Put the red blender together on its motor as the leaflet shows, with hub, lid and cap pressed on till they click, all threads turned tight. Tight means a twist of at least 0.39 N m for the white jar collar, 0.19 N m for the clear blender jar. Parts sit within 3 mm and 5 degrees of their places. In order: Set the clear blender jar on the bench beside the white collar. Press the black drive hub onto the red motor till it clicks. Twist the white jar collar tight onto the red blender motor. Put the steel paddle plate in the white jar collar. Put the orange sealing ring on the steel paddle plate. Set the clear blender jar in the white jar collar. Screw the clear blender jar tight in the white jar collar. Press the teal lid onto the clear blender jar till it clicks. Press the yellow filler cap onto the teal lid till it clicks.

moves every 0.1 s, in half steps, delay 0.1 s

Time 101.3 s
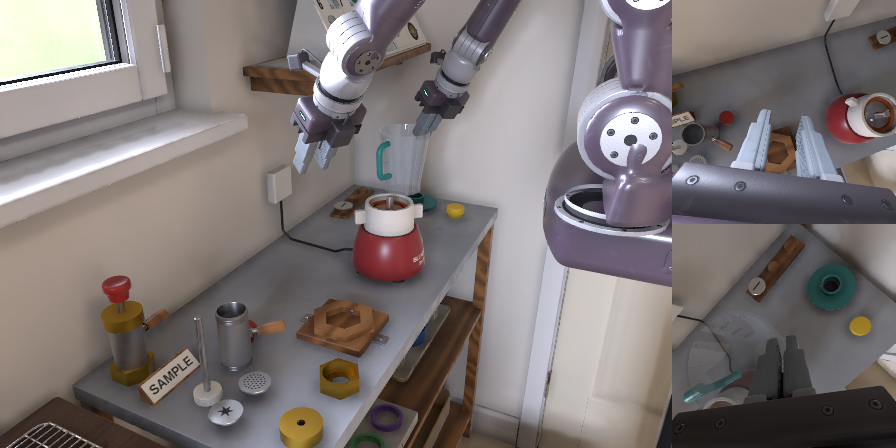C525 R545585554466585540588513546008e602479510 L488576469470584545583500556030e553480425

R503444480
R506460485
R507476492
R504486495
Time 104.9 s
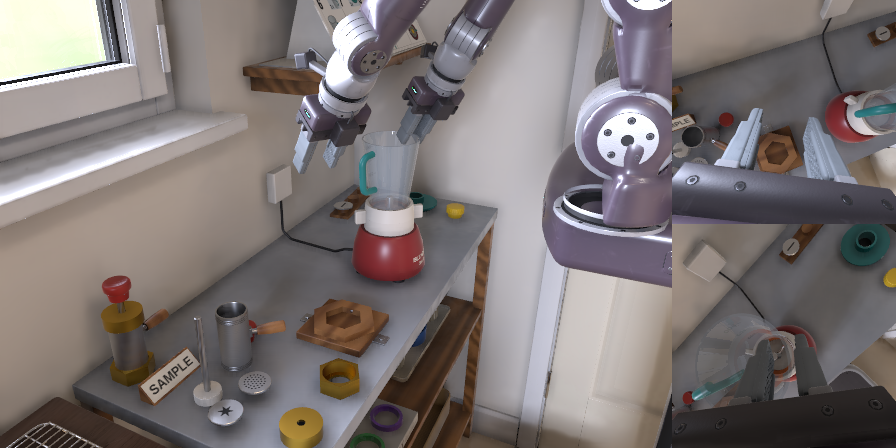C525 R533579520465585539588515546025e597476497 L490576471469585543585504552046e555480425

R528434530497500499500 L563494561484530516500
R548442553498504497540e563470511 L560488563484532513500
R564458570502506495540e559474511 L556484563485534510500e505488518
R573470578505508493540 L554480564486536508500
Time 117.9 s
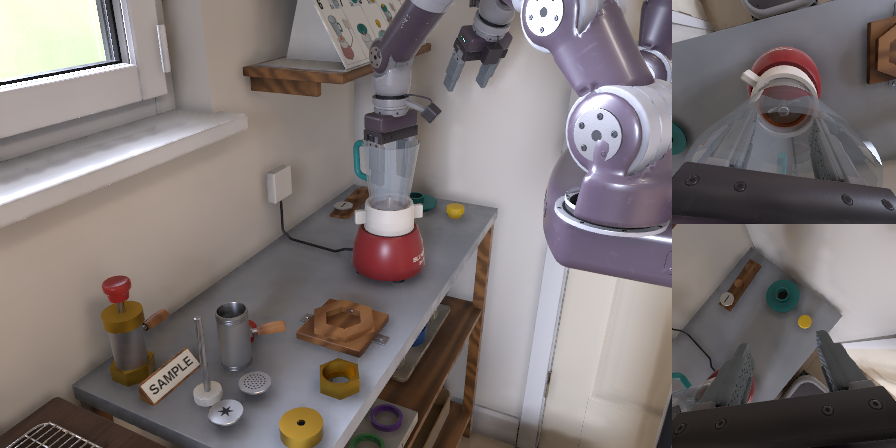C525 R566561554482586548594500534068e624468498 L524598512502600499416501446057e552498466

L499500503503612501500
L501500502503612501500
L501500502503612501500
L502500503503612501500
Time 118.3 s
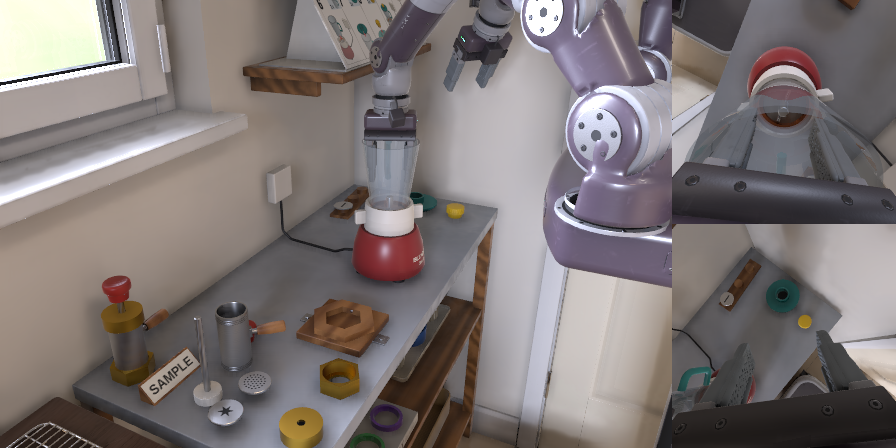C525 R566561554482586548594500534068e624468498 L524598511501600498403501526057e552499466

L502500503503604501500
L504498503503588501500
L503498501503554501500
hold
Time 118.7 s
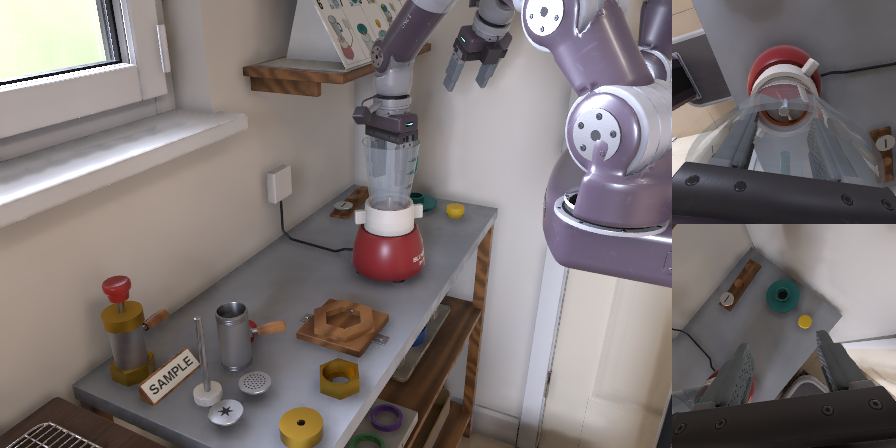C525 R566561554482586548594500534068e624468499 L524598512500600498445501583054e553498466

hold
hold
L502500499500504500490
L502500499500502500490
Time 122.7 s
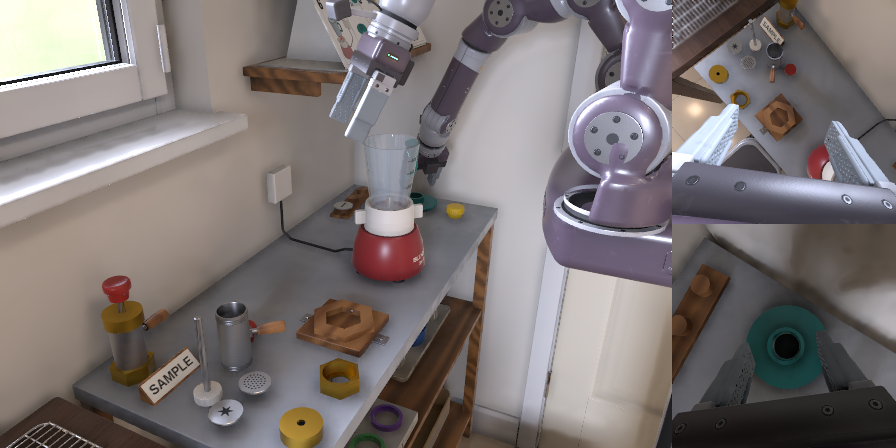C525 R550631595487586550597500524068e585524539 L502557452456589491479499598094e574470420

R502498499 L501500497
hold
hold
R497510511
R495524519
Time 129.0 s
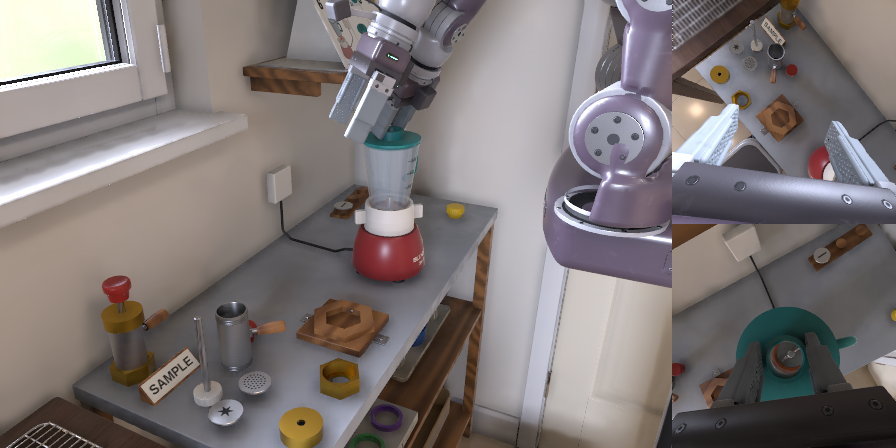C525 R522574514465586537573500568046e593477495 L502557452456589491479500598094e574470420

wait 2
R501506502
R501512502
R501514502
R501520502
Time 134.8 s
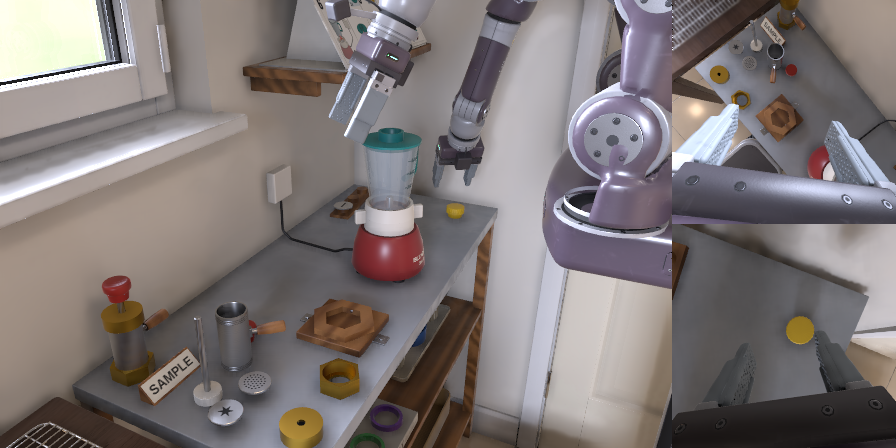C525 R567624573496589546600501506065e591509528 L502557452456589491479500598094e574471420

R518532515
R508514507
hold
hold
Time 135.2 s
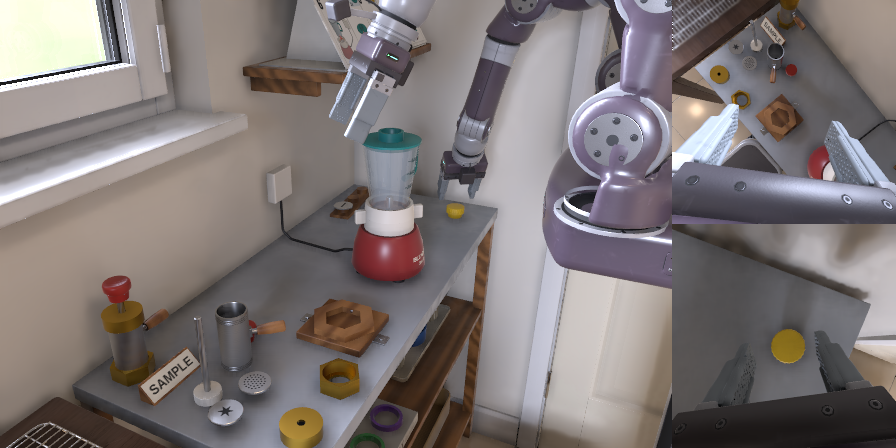C525 R571632577497588547600500506065e592517531 L502557452456589491479500598094e574471420

hold
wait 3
R499498498
hold
hold
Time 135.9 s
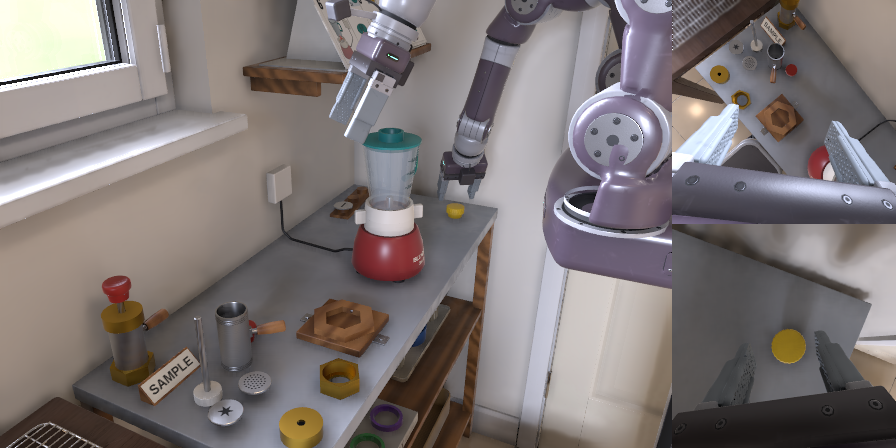C525 R571632577497588547600500506065e592518531 L502557452456589491479500598094e574471420

hold
R504508507
R507520517
R506526515
R504526507
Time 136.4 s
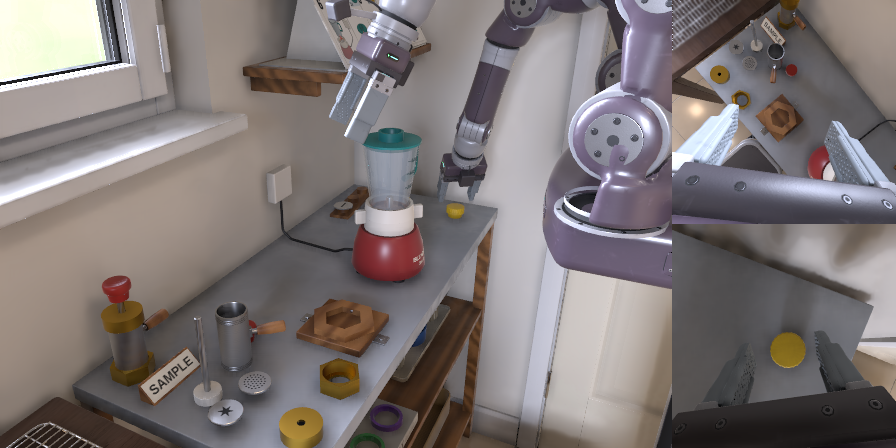C525 R572636579497588547600500506065e592521533 L502557452456589491479500598094e574471420

R500522500
R501518497
R501512497
R500504500500500500460
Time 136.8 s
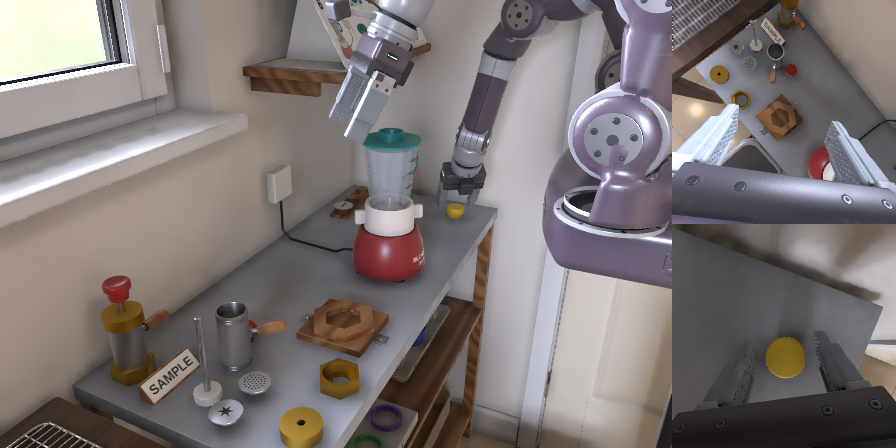C525 R572641580497588547600500506065e592526533 L502557452456589491479500598094e574471420

R500500500500500500460
R502500499500500500460
R501500497500500500490
R502500499500500500490
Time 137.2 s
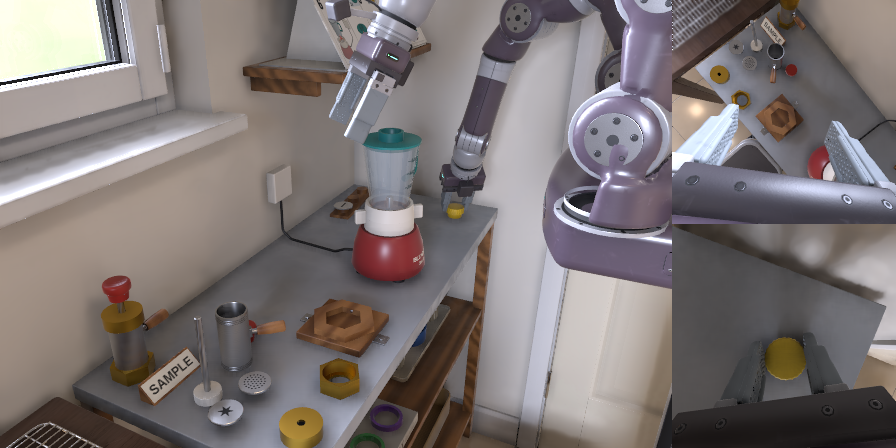C525 R572641580497588547600500506042e591526534 L502557452456589491479500598094e574471420

R502500499500500500490
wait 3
R501488497
R500470496
R491438489
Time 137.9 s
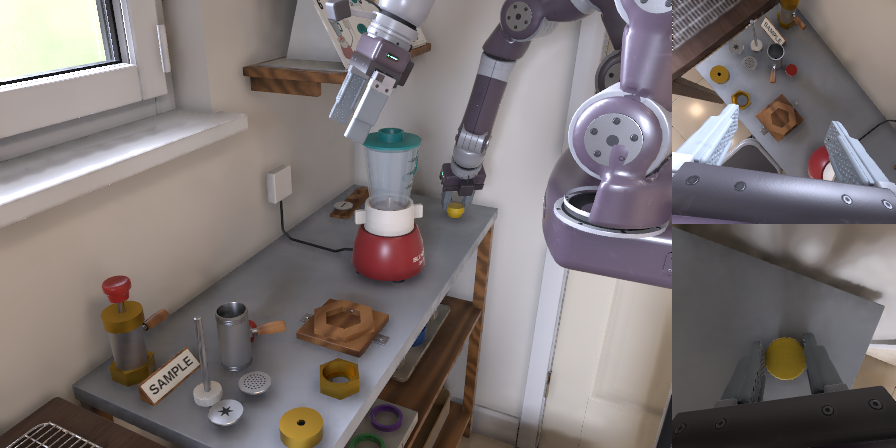C525 R571638580497588547600500506042e592523533 L502557452456589490479500598094e574471420

R484412479
R479402470500494500500
R472404463500488500500
R465406458500482500500
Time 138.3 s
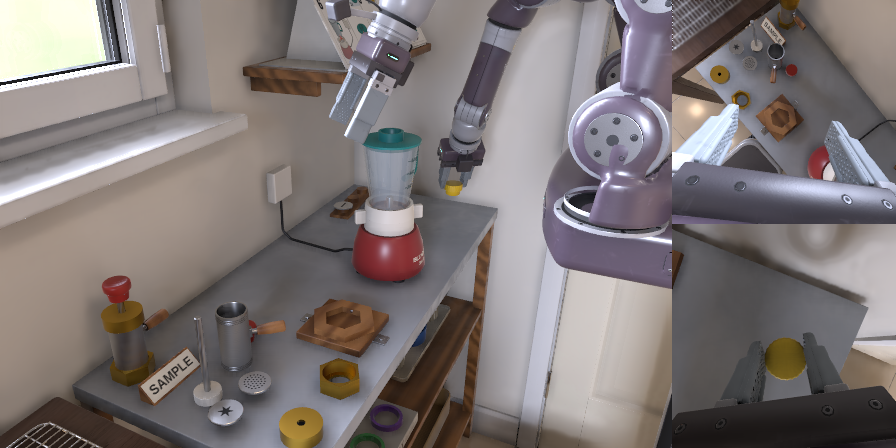C525 R568622575495588547600500509042e592510529 L502557452456589490479500598094e574471420

R463410454499478498500
R459412452499476498500
R457416448500474500500
R456416445498472501500
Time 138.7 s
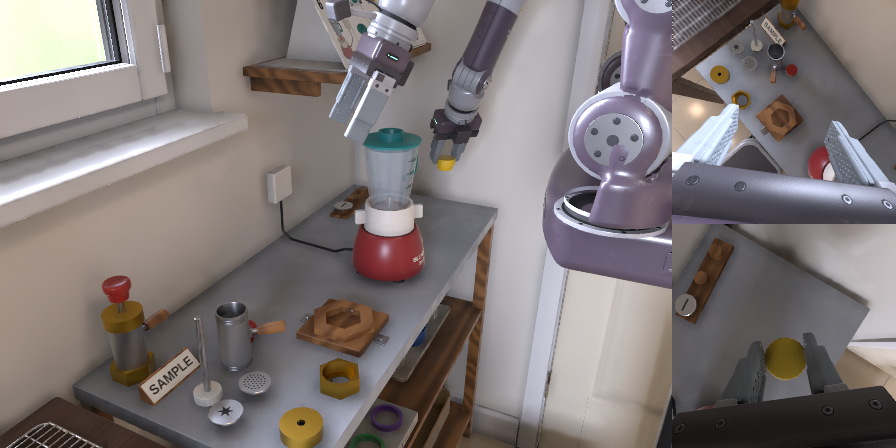C525 R559603565488588547597500525042e594493520 L502557452456589490479500598094e574471420

R455418443498472501500
R453420439498472501500
R452422438499472498500
R451424436499470498500
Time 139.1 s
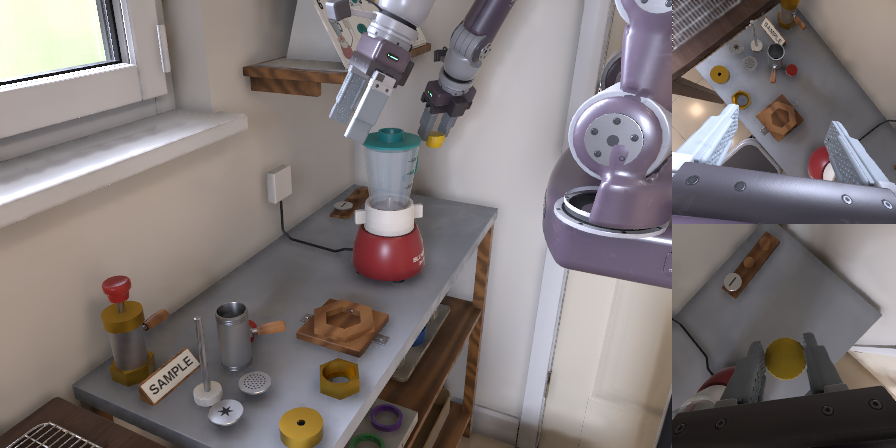C525 R549585553479588543590500544042e598480511 L502557452456589490479500598094e574471420

R450430434498472501500
R448430431498472501500
R447434429498474501500
R447442424498476501500
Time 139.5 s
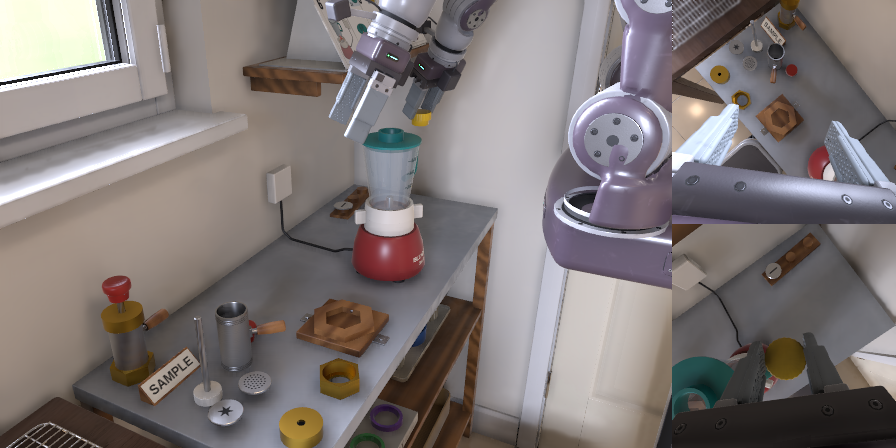C525 R538570538471588538579500561042e604472504 L502557452456589490479500598094e574471420

R446450423500480500500
R447470422500486500500
R452490426
R463504445
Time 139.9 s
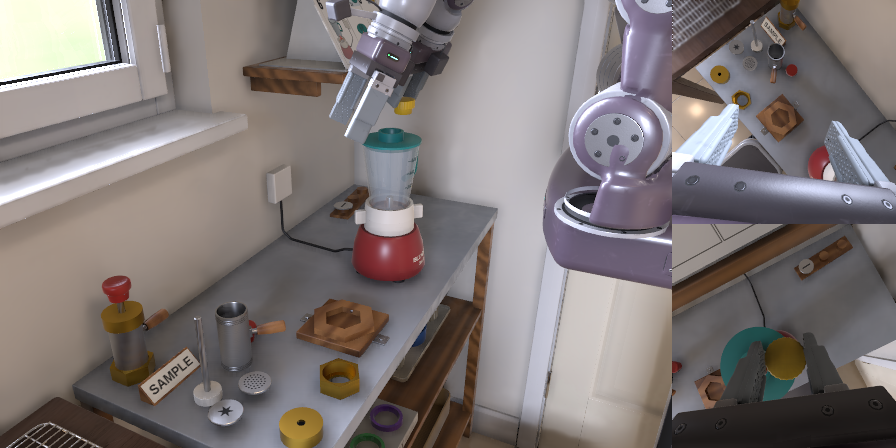C525 R527562522467588535571499570042e604471499 L502557452456589491479500598094e574471420

R477510467498498501500
R491508484
R500502496
hold
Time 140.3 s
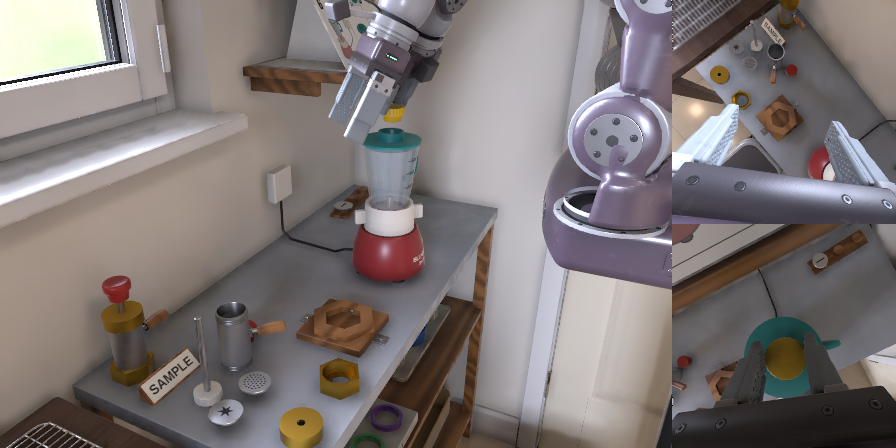C525 R523564516466588534571500571042e600473496 L501557452456589491479500598094e574471420

hold
hold
hold
R498508492
R495518487
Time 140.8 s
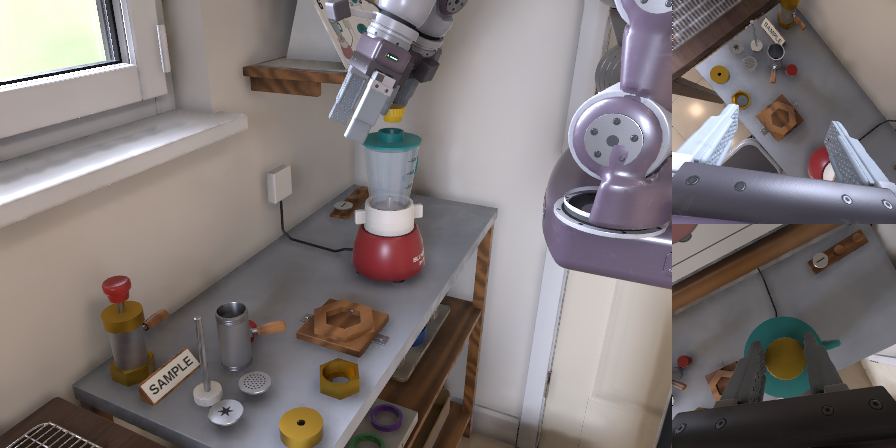C525 R523564516466588534571500571042e600473496 L502557452456589491479500598094e574471420

R497524490
R500524496
R502518499
R502510499
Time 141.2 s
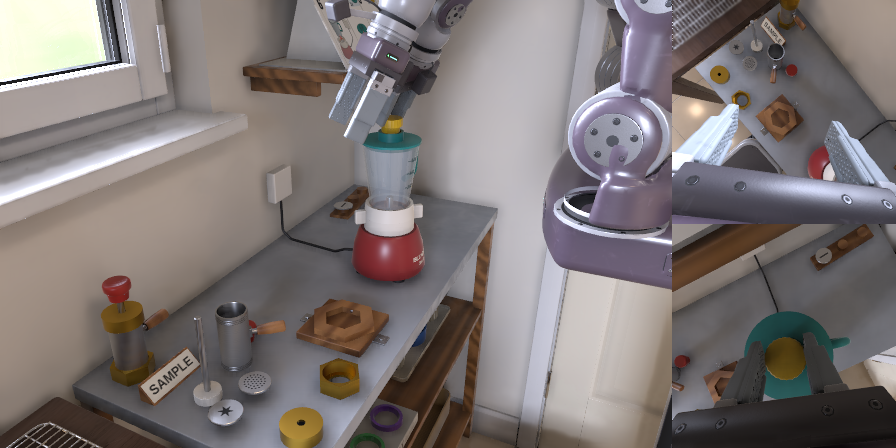C525 R522569514466588534571500571042e596474496 L501557452456589491479500598094e574471420

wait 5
R503498501
hold
hold
hold
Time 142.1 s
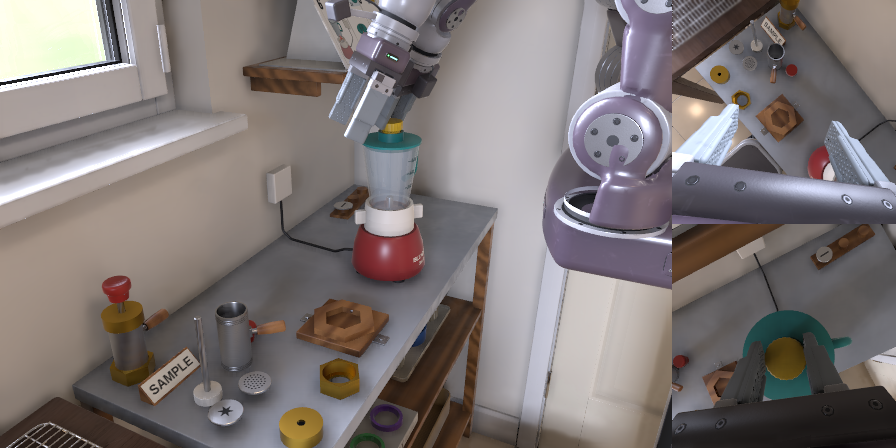C525 R522570514466588534571500571042e595475496 L502557452456589491479500598094e574471420

R503506501
R503514501
R502516499
R503520501
R503526501
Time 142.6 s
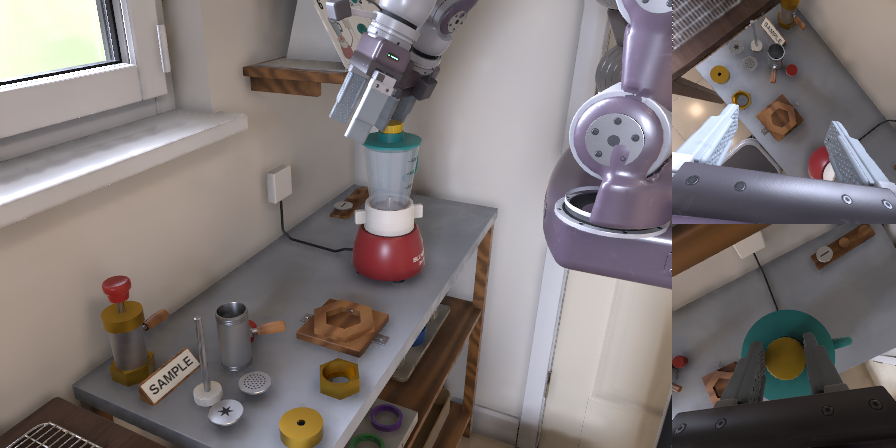C525 R522571514466588534571500571042e595475496 L502557452456589491479500598094e574471420

R503526501
R503528501
hold
hold
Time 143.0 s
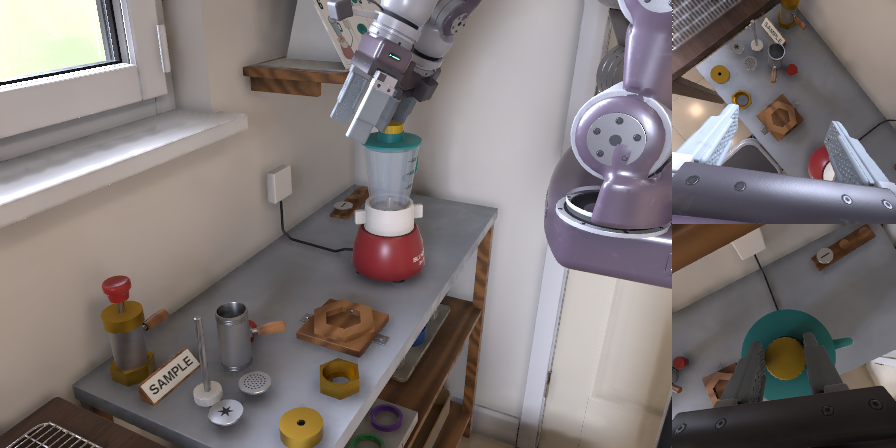C525 R522571514465587535571501571042e594475496 L502557452456589491479500598094e574471420

R501516502
R501504502
R501498502
R503494501
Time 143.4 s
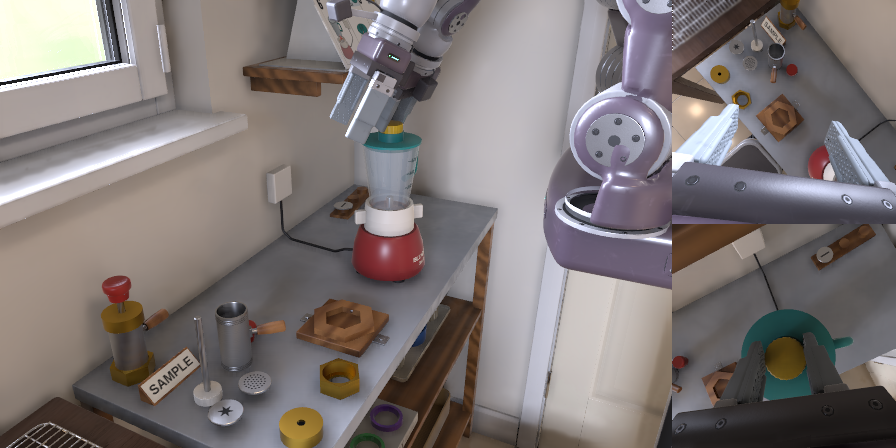C525 R522571514466588534571500571042e595475496 L502557452456589491479500598094e574471420

hold
hold
R503496501500500500513
hold
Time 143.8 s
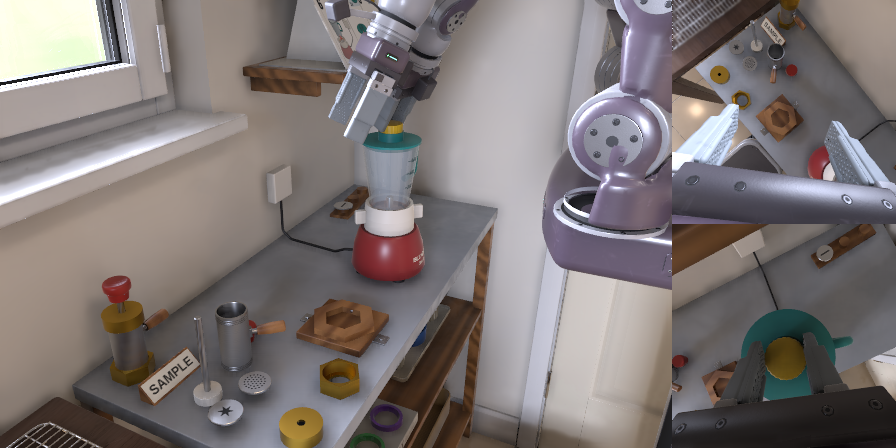C525 R522571514466588533571500571042e595475496 L501557452456589491479500598094e574471420

R503490501
R502478499
R503456498501500497500
R508434498
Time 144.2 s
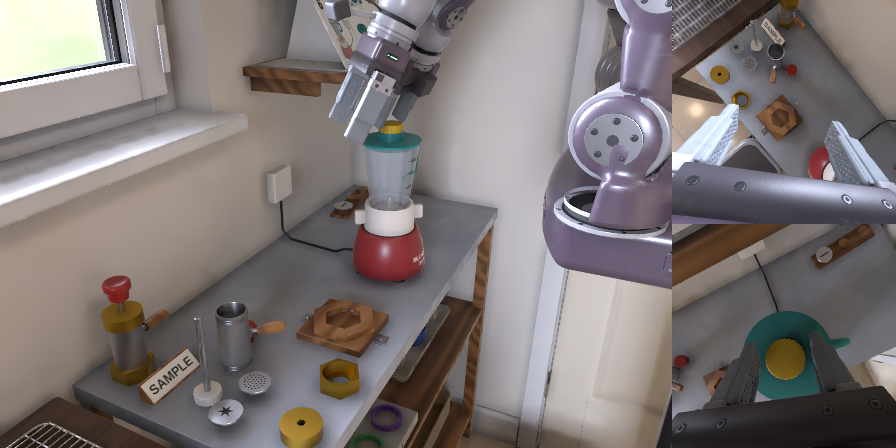C525 R522569514466588533571500571055e596474496 L502557452456589491479500598094e574471420

R516420496501500497500
R519414494501500497539
R516416496
R509424500501500502500
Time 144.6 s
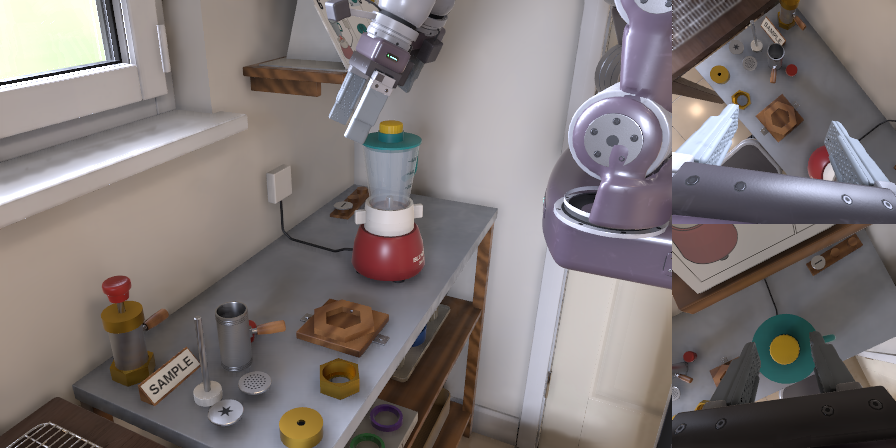C525 R525553513468588534570499571063e605471496 L502557452456589491479500598094e574471420

R502448503499500503500
R497470506499500503500
R497488506
hold
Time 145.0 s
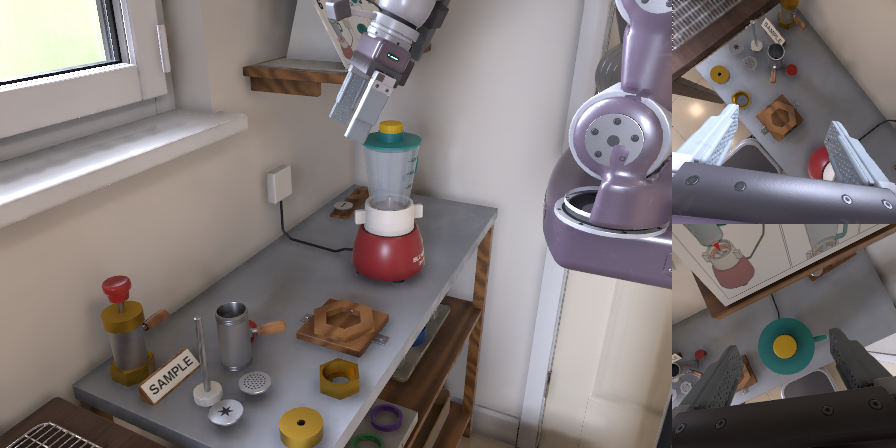C525 R525541514466588533570500571094e611469496 L502557452456589491479500598094e574471420

hold
hold
hold
hold
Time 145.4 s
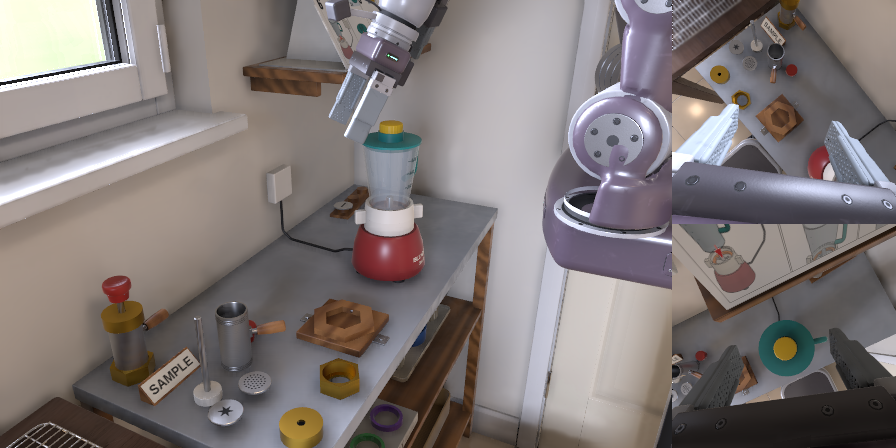C525 R525541514466588534570500571094e611469496 L502557452456589491479500598094e574471420

hold
hold
hold
hold
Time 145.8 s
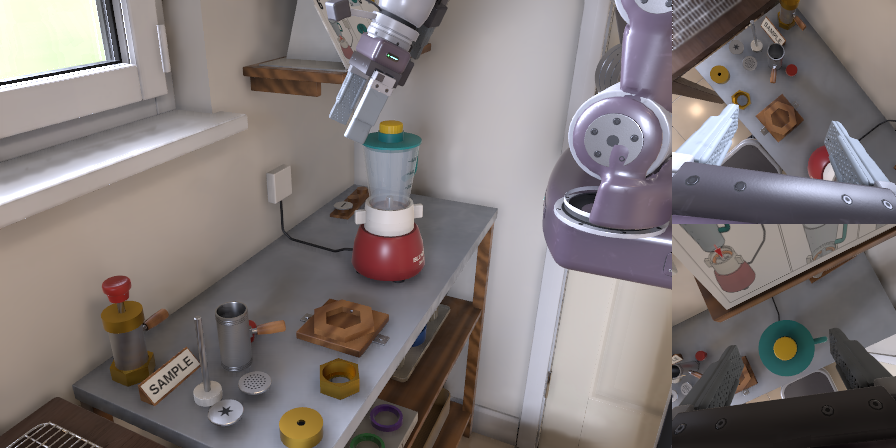C525 R525541514466588534570500571094e611469496 L502557452456589491479500598094e574471420

done
